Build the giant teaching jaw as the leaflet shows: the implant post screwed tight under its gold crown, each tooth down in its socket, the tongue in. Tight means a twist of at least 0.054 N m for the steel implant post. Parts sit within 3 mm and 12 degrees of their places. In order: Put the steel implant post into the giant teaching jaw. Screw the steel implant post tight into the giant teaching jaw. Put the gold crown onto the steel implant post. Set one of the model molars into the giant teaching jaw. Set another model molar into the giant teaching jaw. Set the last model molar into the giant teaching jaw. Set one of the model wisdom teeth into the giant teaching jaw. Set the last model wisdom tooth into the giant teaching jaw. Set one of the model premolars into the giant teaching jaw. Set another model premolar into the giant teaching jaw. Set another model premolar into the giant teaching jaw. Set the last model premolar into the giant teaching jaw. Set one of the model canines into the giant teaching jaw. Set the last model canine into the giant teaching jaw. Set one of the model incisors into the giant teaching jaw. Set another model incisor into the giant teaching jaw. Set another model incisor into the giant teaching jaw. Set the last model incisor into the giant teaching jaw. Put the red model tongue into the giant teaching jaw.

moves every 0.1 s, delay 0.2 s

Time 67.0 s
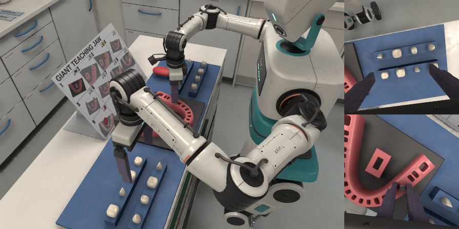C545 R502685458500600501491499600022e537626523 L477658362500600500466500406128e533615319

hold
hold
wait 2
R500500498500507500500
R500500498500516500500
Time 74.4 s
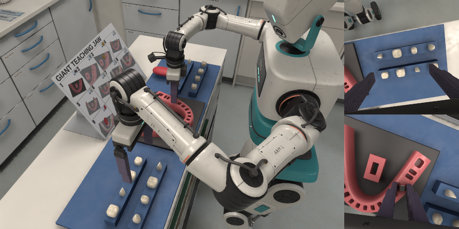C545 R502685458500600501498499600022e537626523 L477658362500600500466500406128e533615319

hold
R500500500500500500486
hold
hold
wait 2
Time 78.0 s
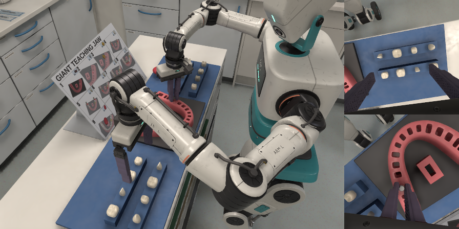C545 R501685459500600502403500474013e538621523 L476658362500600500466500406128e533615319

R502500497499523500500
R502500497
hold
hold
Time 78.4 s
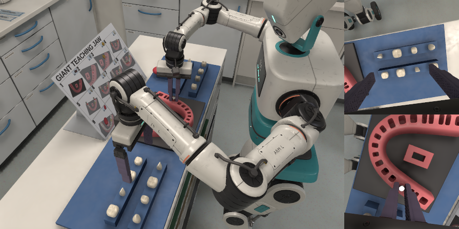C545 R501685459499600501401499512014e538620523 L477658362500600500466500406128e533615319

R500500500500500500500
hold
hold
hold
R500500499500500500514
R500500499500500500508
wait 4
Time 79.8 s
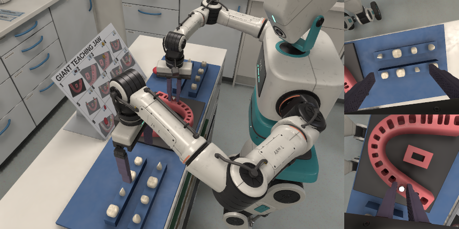C545 R502685458499600501400499510022e538620524 L477658362500600500466500406128e533615319

R500500499501453499500
R500500499501447500500
R500500500500446500500e500500500
R500500501500446499500
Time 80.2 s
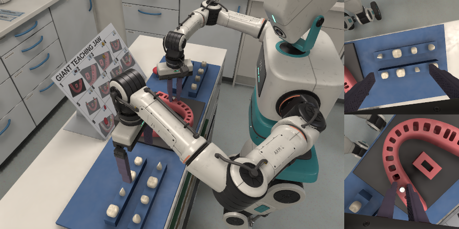C545 R502685458500600501411500455022e538622523 L477658362500600500466500406128e533615319

R500500501500446499500
R500500500500446500500
R500500500501446500500e500500500
R500500500501446500500
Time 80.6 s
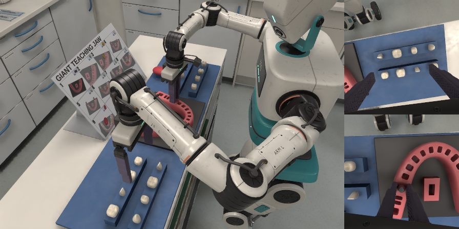C545 R502685458500600500472500404022e538624524 L477658362500600500466500406128e533615319

R500500499501446499500
R500501500501446499500
R500500500500446500500
R500500500500446500500e500499500
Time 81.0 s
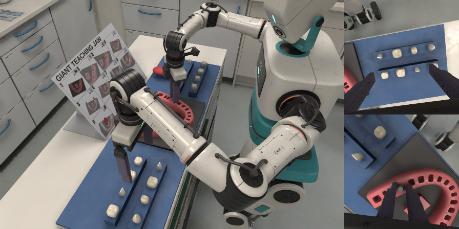C545 R502685458500600501552501415022e537624523 L477658362500600500466500406128e533615319

R500500500500446499500
R500500500500446499500
R500500500500446500500
R500500500501446500500
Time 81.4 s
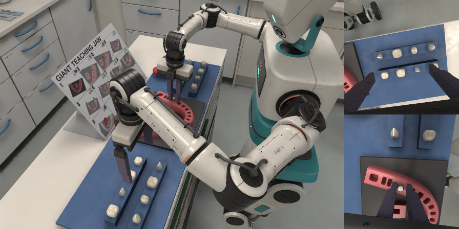C545 R502685458500600500598500480022e538625523 L477658362500600500466500406128e533615319

R500500500501446500500e500500500
R500500500500446500500
R500500501500446500500
R500500501500446499500e500500500
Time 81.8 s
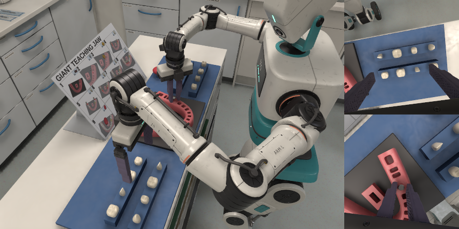C545 R502685458500600501581500559022e537626523 L477657362500600500466500406128e533615319

R500500500500447499500
R500500499500455500500
R500500500500467500500
R500500500500482500500
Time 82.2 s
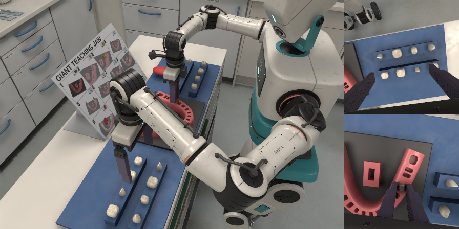C545 R502685458500600500514500599022e537627523 L477658362500600500466500406128e533615319

R500500500500494500500
hold
R500500500500500500486
hold
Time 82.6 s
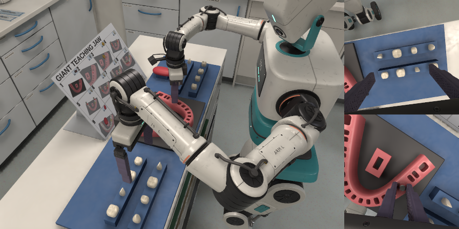C545 R502685458500600500490500600022e537627523 L477658362500600500466500406128e533615319

hold
hold
hold
hold
hold
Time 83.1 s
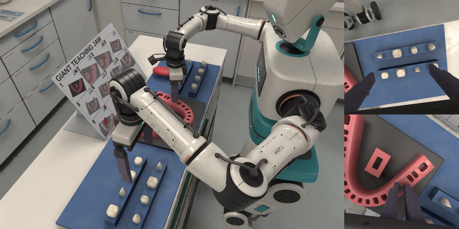C545 R502685458500600501490499600014e537627523 L477658362500600500466500406128e533615319

hold
R500500498500501500500
R500500498500508500500
R500500498499517500500
R500500499499532501500e500497500
R500500499500546501500
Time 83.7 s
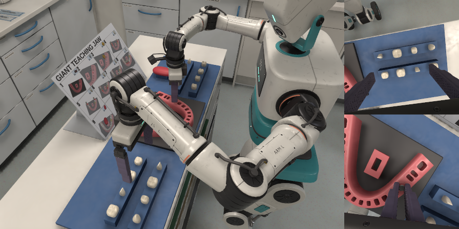C545 R502685458500600501503499600014e537627523 L477658362500600500466500406128e533615319

R500500499500553501500
R500500499499554500500e500499500
R500500500499554500500
R501500500500554500500
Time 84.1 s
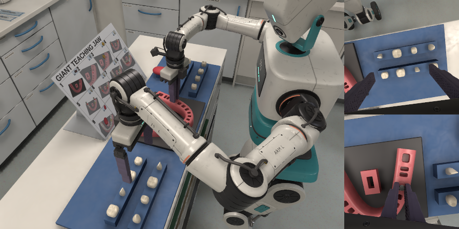C545 R502685458500600501571500570014e537626523 L477658362500600500466500406128e533615319

R501500500500554501500e500495499
R501500500500554500500
R502500501500554500500
R502500501500554500500
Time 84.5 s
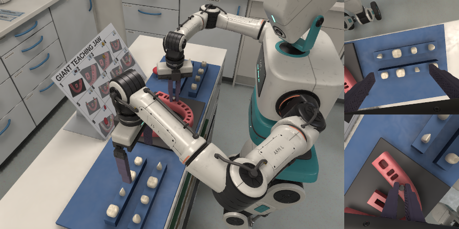C545 R501685458499600500600501495014e537625523 L477658362500600500466500406128e533616319

R503500501500554500500e500498500
R503500500500554500500
R503500500499554500500e501495501
R504500500499554499500
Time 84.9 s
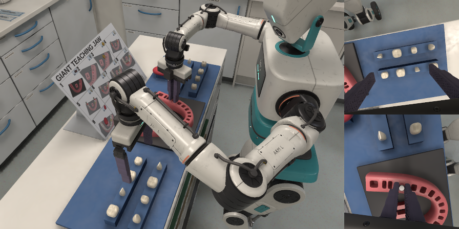C545 R501685458499600501564502423014e538624523 L476658362500600500466500406128e533615319

R504500500499554499500
R504500499500554499500
R504500499500554499500
R504500498499554500500e500495499
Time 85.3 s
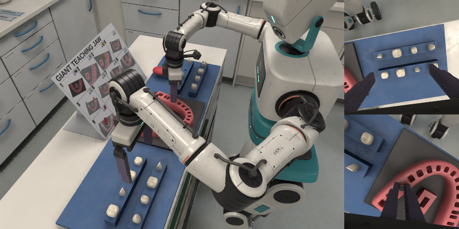C545 R501685458499600501487501401014e538623523 L476658362500600500466500406128e533616319

R503500498499554500500
R502500498499554500500
R501500499499554500500
R501500500499553500500e501496501
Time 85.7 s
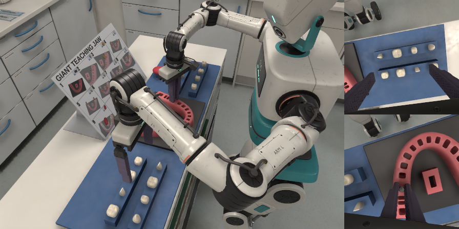C545 R502685458499600501418500442014e538622523 L477658362500600500466500406128e533615319

R501500501500545500500
R501500502500534500500
R502500502500519500500
hold
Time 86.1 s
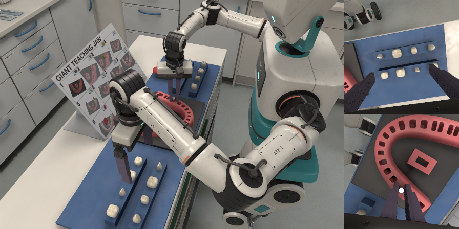C545 R501685457499600500400499506014e538621523 L476658362500600500466500406128e533615319

R502500501501501499500
hold
hold
R500500500500500500500
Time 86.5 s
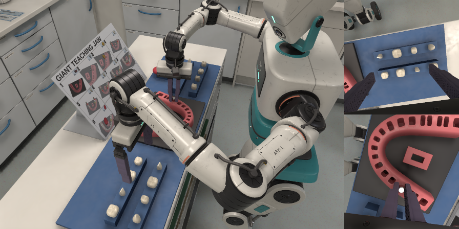C545 R501685458499600501401499512014e538621523 L477658362500600500466500406128e533615319

hold
hold
hold
R501500500500500500514
R500500500500500500511
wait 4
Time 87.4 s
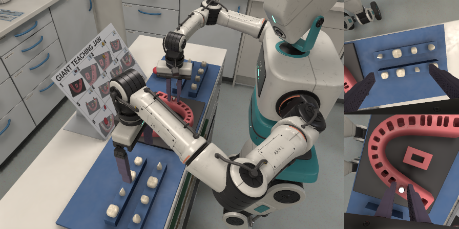C545 R501685458499600501401499512024e538621523 L477658362500600500466500406128e533615319

R500500500500500500527
R501496501
R502492501
R501486504
R500482509500499499500
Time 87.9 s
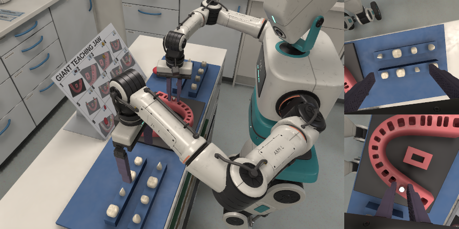C545 R502683458499600501401499512025e538620523 L477658362500600500466500406128e533615319

R498485522500498499500
R497493538500498500500
R496498551500497500500
R496500559500496500500
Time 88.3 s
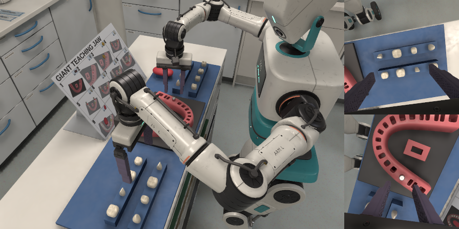C545 R501678468499600500400499510052e542618530 L477658362500600500466500406128e533616319

R495500563500496500500e527501535
R495500564501496499500
R495500563501496499500
R494500563500496500500
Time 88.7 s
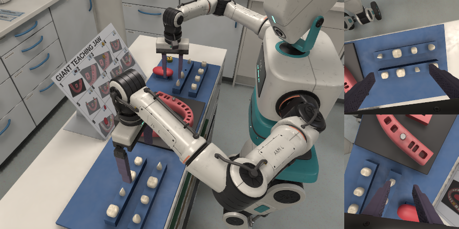C545 R499677495500600500400500503052e553620546 L477658362500600500466500406128e533616319

R494500564500497500500
R495500564501497500500
R495500562501496500500e517499512
R495500560501496500500
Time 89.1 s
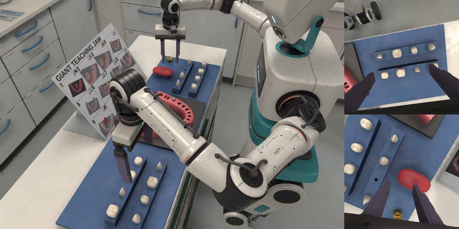C545 R497678523500600500400500498052e564623555 L477658362500600500466500406128e533616319

R495502551501497500500
R497507539501497500500
R498516523
R499524510
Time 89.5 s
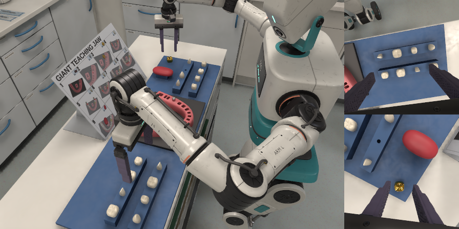C545 R495679545500600500400500492052e568623558 L477658362500600500466500406128e533616319

R499523503
R499515500
R500507499
hold
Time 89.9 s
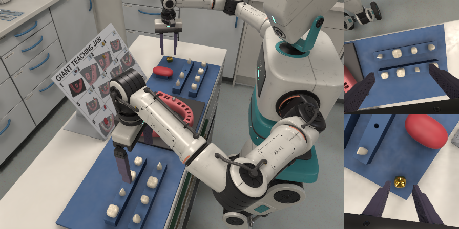C545 R494688548500600500400500492052e569627558 L477658362500600500466500406128e533616319

R500501500
hold
hold
R500501500500499500500
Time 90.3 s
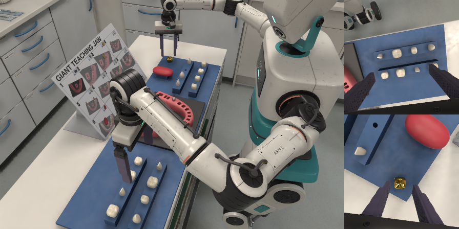C545 R494689548500600501400500492052e569627558 L477658362500600500466500406128e533616319

R501504500500498500500
R502511499500495500500
R502517499500492500500
R502516499499493500500
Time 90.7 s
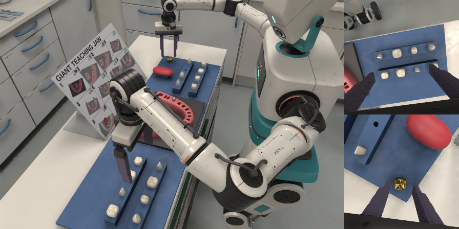C545 R495691548500600501401500488052e569628559 L477658362500600500466500406128e533616319

R502511499499496500500
R501505500500498500500e500498500
R500501500
hold
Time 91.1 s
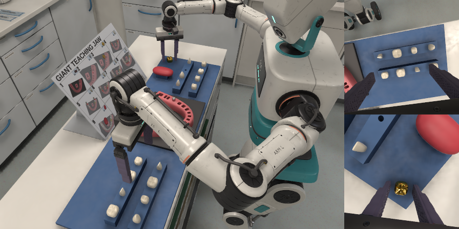C545 R496696548500600500402500481052e570630559 L477657362500600500466500406128e533615319

hold
R500500500500500500460
R500500500500500500460
R500500500500500500460
hold
R500500500500500500460
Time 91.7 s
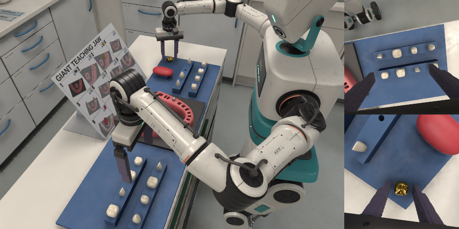C545 R496696548500600500402500481052e570629559 L477658362500600500466500406128e533615319

R500500500500500500490
R500500500500500500490
R500500500500500500490
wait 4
R500494500
R500487500
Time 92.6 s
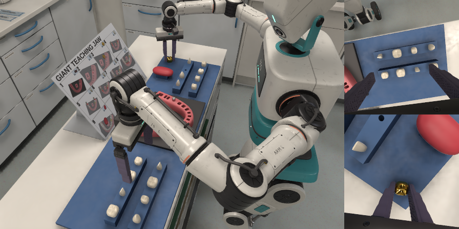C545 R496696548500600500402500481030e570629559 L477658362500600500466500406128e533615319

R500473498500499500500
R501463493500498500500
R502461479500495500500
R503467464500492499500
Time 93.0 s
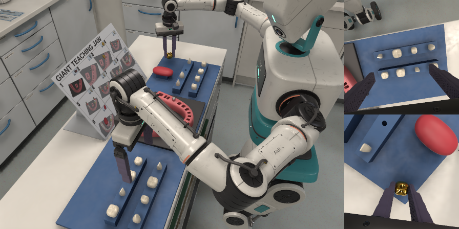C545 R496685546500600500402500479030e570626559 L477658362500600500466500406128e533615319

R503480449500488499500e488489491
R504493438500485500500e485492489
R505499433500484500500e481496486
R505500432499483499500e477496482
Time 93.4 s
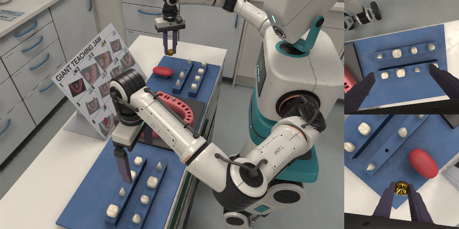C545 R497676525500600501407500463030e565621555 L477658362500600500466500406128e533616319

R505500432499483499500
R504500432499484500500
R504501432499484500500
R505501433499484500500
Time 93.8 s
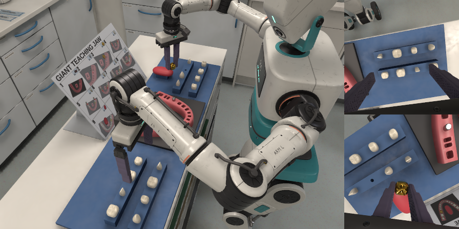C545 R499676495500600501420501440030e553620545 L477658362500600500466500406128e533615319

R505500435500484500500e473495462
R504500439500485500500e476495461
R503504453499489500500e483500470
R502508469499493500500e489503479
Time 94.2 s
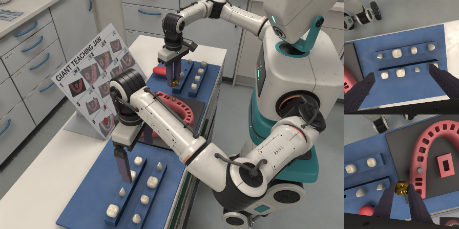C545 R501676466500600502436501423030e541618528 L477658362500600500466500406128e533615319

R501509485499496500500
R501508495
hold
hold
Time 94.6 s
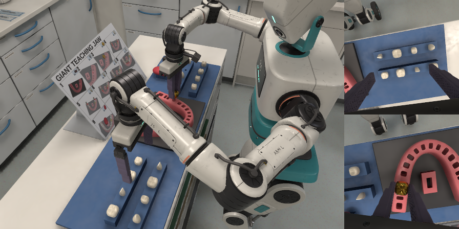C545 R502679458500600501442501418030e538620523 L477658362500600500466500406128e533616319

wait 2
R499501500
R498503501
R498505501
R499506501
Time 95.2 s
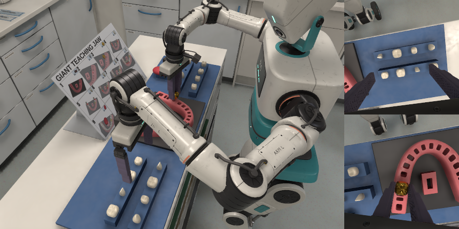C545 R502680458500600500442501419030e538620523 L477658362500600500466500406128e533615319

R500506500
R500505500
R501505500
R501506500
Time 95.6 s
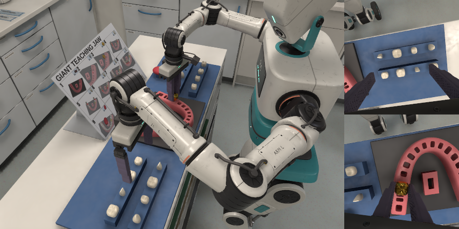C545 R501682458500600501442501419030e538621523 L477658362500600500466500406128e533615319

R500506500
R500506500
R500505499
R500504500
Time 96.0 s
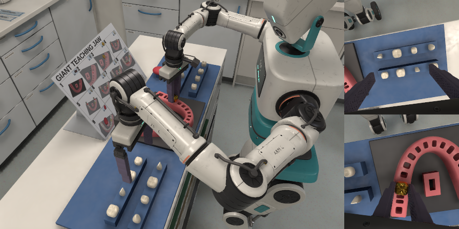C545 R501685458500600501442501419030e538623523 L477658362500600500466500406128e533615319

R500500500
hold
hold
hold
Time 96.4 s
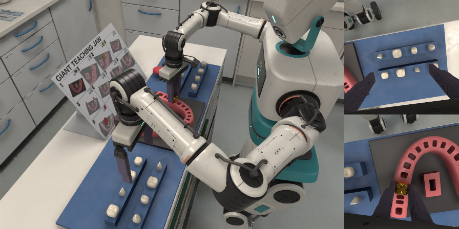C545 R501685458500600500442501419030e538623523 L477658362500600500466500406128e533616319

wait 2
R500500499500500500514 L499500500500502500460
R500500499500500500511 L499500501500506500460
L497500502500514500460
R501499500 L495500503500522500500
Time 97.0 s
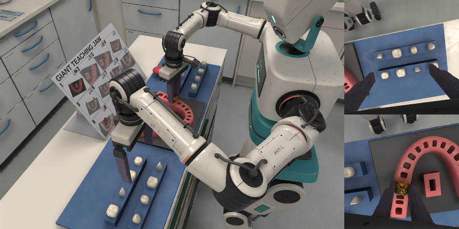C545 R501685458500600501442501419030e538623523 L476658362500600500462500407128e533616319

R500495500 L493500504500529500460
R500488501 L493500504500534500460
R502478503500497500500 L493500505500535500460
R504473507500493500500 L492501505500535501460e495497506
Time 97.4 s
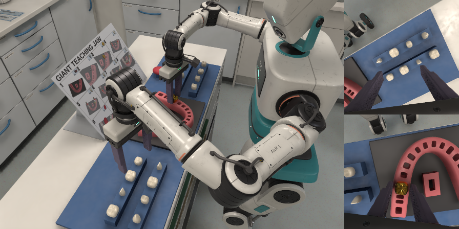C545 R502682458500600500442501419041e538622523 L474657363500600500428500431088e530616321

R509480516500485500500 L492504505500536501472
R514491525500476500500 L492508505500536500500
R519498532500470500500 L492521505500536500500
R521500535500466500500 L492533505500535500500
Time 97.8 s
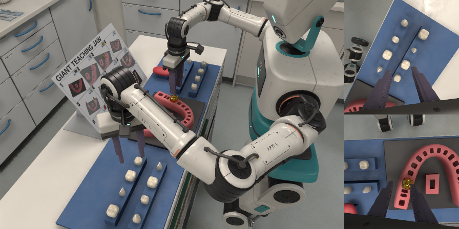C545 R505674465500600500462500408041e542619530 L470659366500600500402500479048e528616324

R521500536501464499500 L494540504500530501500
R521500536501464499500e525504530 L495543503500524501500e500514497
R521501536501464499500e528504530 L497542501500515500500e502512496
R521500537501464499500e530505529 L499538501500506500500
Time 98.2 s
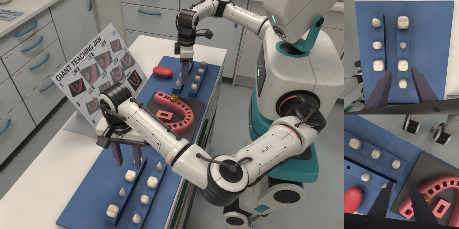C545 R515674481499600500515500401041e552621544 L467676368500600500403500525046e527623324

R522500537501464499500 L499526501
R522500537501464499500 L500514500
R521500536500464499500 L500506500
R521500535500465499500
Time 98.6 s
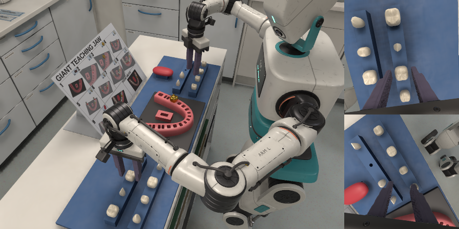C545 R524674497499600500564501424041e567624557 L467688368501600500405501530046e527626323

R519500532501469500500
R516500527501474500500
R510501517501482499500 L500500500500501500500
R504500509501491499500
